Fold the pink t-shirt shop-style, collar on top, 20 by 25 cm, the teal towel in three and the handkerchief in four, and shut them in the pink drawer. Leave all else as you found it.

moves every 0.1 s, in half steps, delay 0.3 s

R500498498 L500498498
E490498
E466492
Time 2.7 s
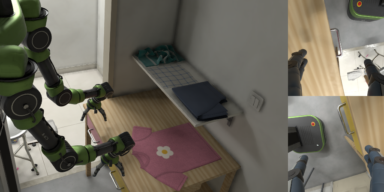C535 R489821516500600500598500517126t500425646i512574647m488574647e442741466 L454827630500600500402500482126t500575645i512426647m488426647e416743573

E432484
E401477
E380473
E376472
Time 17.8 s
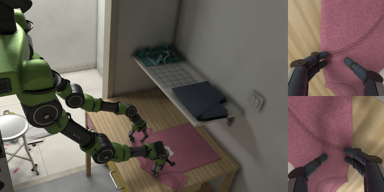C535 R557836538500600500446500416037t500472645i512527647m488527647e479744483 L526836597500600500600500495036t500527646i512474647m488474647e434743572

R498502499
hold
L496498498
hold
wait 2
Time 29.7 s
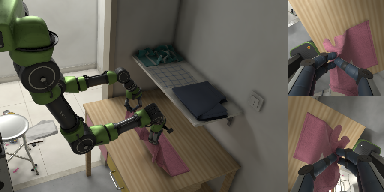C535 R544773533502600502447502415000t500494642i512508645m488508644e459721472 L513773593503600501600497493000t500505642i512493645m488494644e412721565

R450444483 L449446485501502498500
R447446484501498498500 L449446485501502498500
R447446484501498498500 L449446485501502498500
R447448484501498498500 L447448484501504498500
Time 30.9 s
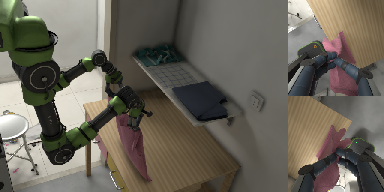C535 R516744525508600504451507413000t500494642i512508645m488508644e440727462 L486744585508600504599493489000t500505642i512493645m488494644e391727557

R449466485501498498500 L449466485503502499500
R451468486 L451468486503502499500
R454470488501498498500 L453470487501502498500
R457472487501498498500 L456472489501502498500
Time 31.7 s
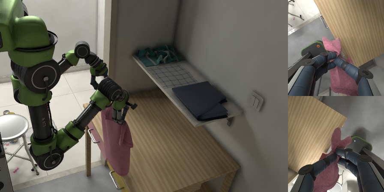C535 R499732520511599506454510412000t500494642i512508645m488508644e430727455 L468732580511599505599490486000t500505642i512493645m488494644e379727553

R477488493 L477488493
hold
hold
hold
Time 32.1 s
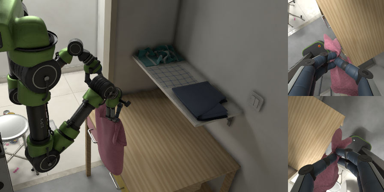C535 R492728518512599506455511411000t500494642i512508645m488508644e427727452 L461728578512599506598489485000t500505642i512493645m488494644e374727551

hold
hold
hold
hold
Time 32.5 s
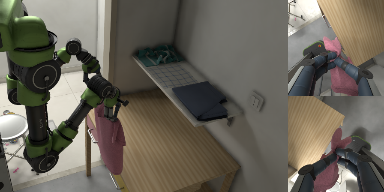C535 R491727518513599507455512411000t500494642i512508645m488508644e427727452 L460727578512599506598489485000t500505642i512493645m488494644e374727551

R498500499 L498500499
R498506499e502506501 L498504499e500506500
R498514499e502516501 L498514499e500516500
R498524499e502526501 L498524499e500526500
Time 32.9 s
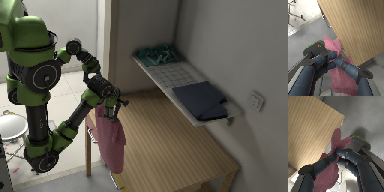C535 R491727518512599507455512411000t500494642i512508645m488508644e427727452 L460727578512599506598489485000t500505642i512493645m488494644e374727551

R498532499e502536501 L498532499e500536500
R498540499e502542501 L498540499e500542500
R496550498e498546499 L496550498e496546498
R496558498e494548495 L496558498e491548495
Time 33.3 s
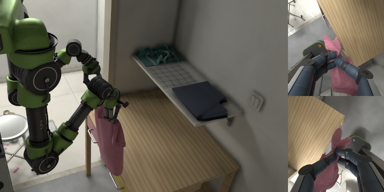C535 R491730518512599507455511411000t500494642i512508645m488508644e427730452 L460730578512599506598489485000t500505642i512493645m488494644e374729551

R496558498e496548495 L498558499e493548496
R499550497e498548499 L498550499e498548499
R499546497e502548501 L498546499e500548500
R498546499e502548501 L498546499e500548500
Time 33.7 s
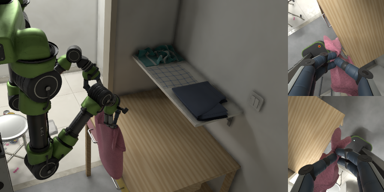C535 R491739518512599507455511411000t500494642i512508645m488508644e426738451 L460739578512599506598489485000t500505642i512493645m488494644e373738550

R498548499e500548500 L498548499e498548499
R498546499e502548501 L498546499e500548500
R496544498e502548501 L496544498e500548500
R496546498e502548501 L496546498e500548500
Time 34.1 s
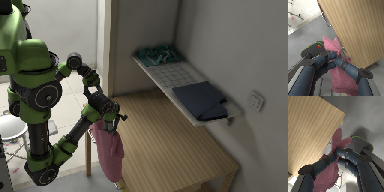C535 R491748518512599507455511411000t500494642i512508645m488508644e426746451 L460748578512599506598489485000t500505642i512493645m488494644e373746550

R498546499e502550501 L498546499e500548500
R498546499e502548501 L498546499e502548501
R498548499e502548501 L498548499e500548500
R498548499e500550500 L498548499e500548500
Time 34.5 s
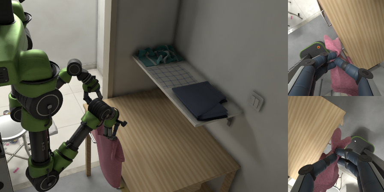C535 R491757518512599507455511411000t500494642i512508645m488508644e426755451 L460757578512599506598489485000t500505642i512493645m488494644e372755550

R496550498e500550500 L498550499e498550499
R497546496e502550501 L498546499e500550500
R499548497e502550501 L498548499e500550500
R498546499e503550504 L498546499e502550501
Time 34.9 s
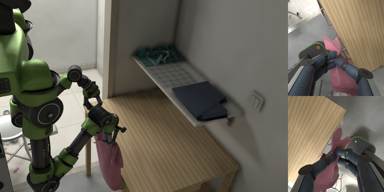C535 R491766518512599507455511411000t500494642i512508645m488508644e426764451 L460766578512599506598489485000t500505642i512493645m488494644e372764550

R498548499e504550502 L498548499e500550500
R498546499e502550501 L498546499e500550500
R498546499e502548501 L498546499e500548500
R498548499e500548500 L498548499e498548499
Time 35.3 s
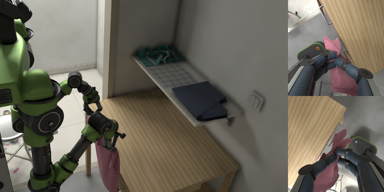C535 R491775518512599507455511411000t500494642i512508645m488508644e426773451 L460775578512599506598489485000t500505642i512493645m488494644e373773550

R498548499e500548500 L498548499e498548499
R498548499e500548500 L498546499e500548500
R498546499e500548500 L498546499e500548500
R498546499e502548501 L498546499e500548500
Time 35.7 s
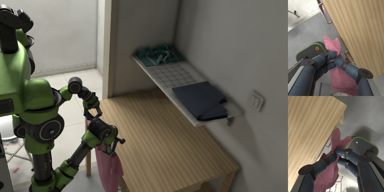C535 R491784518512599507455512411000t500494642i512508645m488508644e426782451 L460784578512599506598489485000t500505642i512493645m488494644e373782550

R496546498e502548501 L496546498e500548500
R496542498e503550504 L496542498e502550501
R499536497e508550506 L498536499e507550504
R499528497e507540508 L498528499e509540505
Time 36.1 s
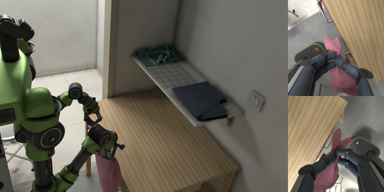C535 R491793518512599507455511411000t500494642i512508645m488508644e426791451 L460793578512599506598489485000t500505642i512493645m488494644e373791550

R498518499e504526505 L500518500e505526503
hold
R498502499
hold
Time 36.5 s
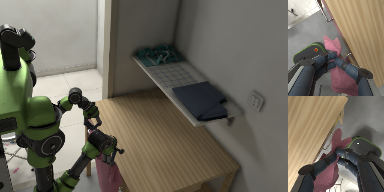C535 R491800518512599507455511411000t500494642i512508645m488508644e427800452 L460800578512599506598489485000t500505642i512493645m488494644e374800551

hold
L498500499
B502500500
B510501500
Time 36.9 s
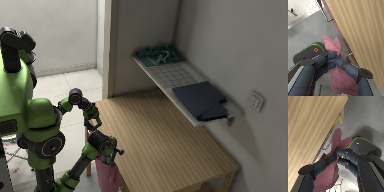C535 R491801518512599507455512411000t500494642i512508645m488508644e427801452 L460801578512599506598489485000t500505642i512493645m488494644e374801551

B522502500
B534503500
B544504500
B551504500
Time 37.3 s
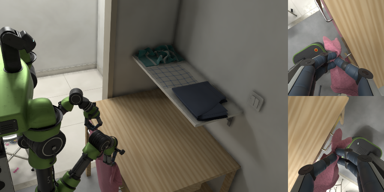C535 R493801519513599507456512411000t500494642i512508645m488508644e428801453 L462801579512599506598489485000t500505642i512493645m488494644e375801552

B556505500
B558505500
B556505500
B552505500
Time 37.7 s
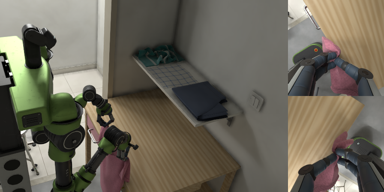C535 R511801530513599507455512411000t500494642i512508645m488508644e444801463 L480801590512599506598489485000t500505642i512493645m488494644e391801561

B547504499
B539503499
B528502500
B516501500
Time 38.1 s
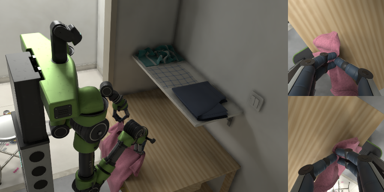C535 R531801543512599507455511411000t500494642i512508645m488508644e464801476 L501801603512599506598489485000t500505642i512493645m488494644e412801575

hold
hold
hold
hold
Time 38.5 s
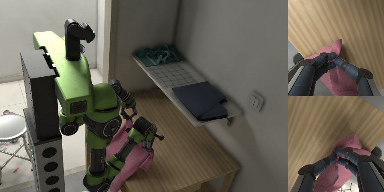C535 R541801548512599506455511411000t500494642i512508645m488508644e475801482 L510801609512599506598489485000t500505642i512493645m488494644e423801581

hold
hold
hold
hold
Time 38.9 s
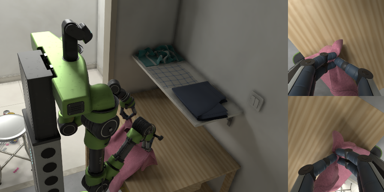C535 R540801548512599507455512411000t500494642i512508645m488508644e475801482 L509801608512599506598489485000t500505642i512493645m488494644e423801581

hold
E500503
R500500500 E500518
E500535
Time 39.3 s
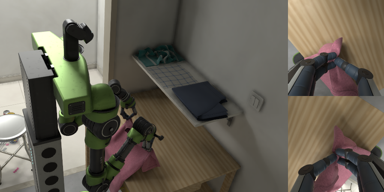C535 R540801548512599507455512411000t500494642i512508645m488508644e476801482 L509801608512599506598489485000t500505642i512493645m488494644e423801582

E500542
E500532
hold
hold
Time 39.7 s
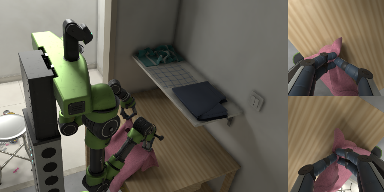C535 R540801548512599507455511411000t500494642i512508645m488508644e476801483 L509801608512599506598489485000t500505642i512493645m488494644e423801582

hold
hold
hold
hold
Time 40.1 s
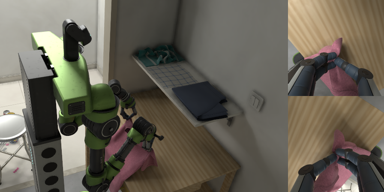C535 R540801548512599507455511411000t500494642i512508645m488508644e476801483 L509801608512599506598489485000t500505642i512493645m488494644e423801582

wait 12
R507508504 L507508504
R517518506 L516518508
R524526510 L525528513501500498500
R528530512501500498500 L527530514
R531532514 L529532515
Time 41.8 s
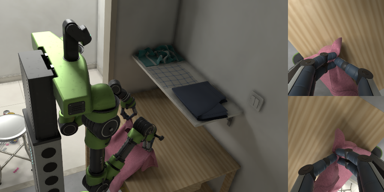C535 R541802549512599507455511411000t500494642i512508645m488508644e476801483 L510802609512599506598489485000t500505642i512493645m488494644e423801582

R533532515 L530532515501500498500
R535534515501500498500 L534534517
R536534518502500496500 L536534518502500496500
R537534519 L537534519
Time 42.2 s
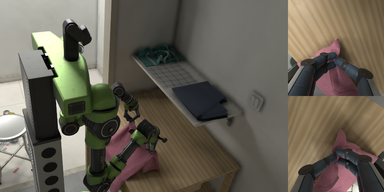C535 R546808551513599507455512411000t500494642i512508645m488508644e476801484 L516808611512599506598489485000t500505642i512493645m488494644e424801582

R538534517 L537534519
R540532518501500498500 L539532520502502496500
R542532519 L541530521
R543530522502500496500 L543528522
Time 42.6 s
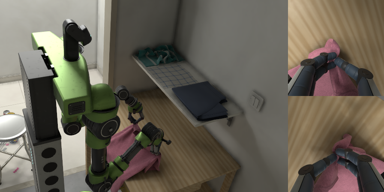C535 R553814555514599507456513411000t500494642i512508645m488508644e479801485 L522814615514599507598488485000t500505642i512493645m488494644e427801583

R543528522 L543528522502500496500
R545524523 L543524522
R545520521 L543522522
R545520521501500498500 L545520523
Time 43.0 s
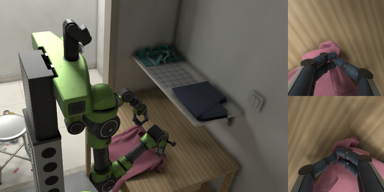C535 R561820558515599508456513411000t500494642i512508645m488508644e482801489 L530820619515599507598487484000t500505642i512493645m488494644e432801585

R545520523502500496500 L545520523501500498500
R545518523 L545518523
R545518523 L545516523502500496500
R545516523 L545516523
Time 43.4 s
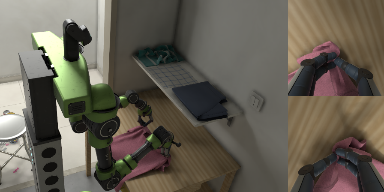C535 R570825563515598508456514411000t500494642i512508645m488508644e488800493 L539825623516599507598486484000t500505642i512493645m488494644e438801588

R545516523501500498500 L545516523
R544514520 L543514522
R542512519502500496500 L541514521501500498500
R539510520 L541510521
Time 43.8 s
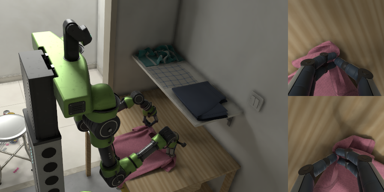C535 R578828567516598508456515412000t500494642i512508645m488508644e494799497 L547828628517598508598485484000t500505642i512493645m488494644e444800591

R539508520 L539508520502500496500
R537506519 L537506519
R536506518501500498500 L537506519
R534504517 L534504517
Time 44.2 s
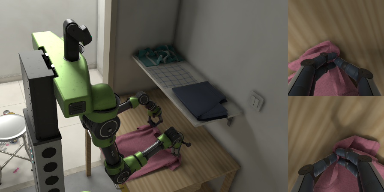C535 R586831571517598509456516412000t500494642i512508645m488508644e499798501 L555831632517598508597484484000t500505642i512493645m488494644e451798594

R532504516 L532502516
R530502515501500498500 L529502515501500498500
R525500513 L525500513
R517498506 L516500508
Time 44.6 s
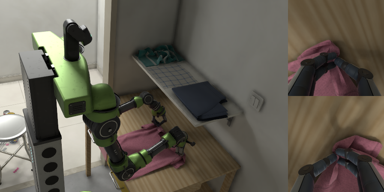C535 R593832575518598509456516412000t500494642i512508645m488508644e505795504 L562832635518598509597484484000t500505642i512493645m488494644e457796597

L507498504
hold
hold
hold
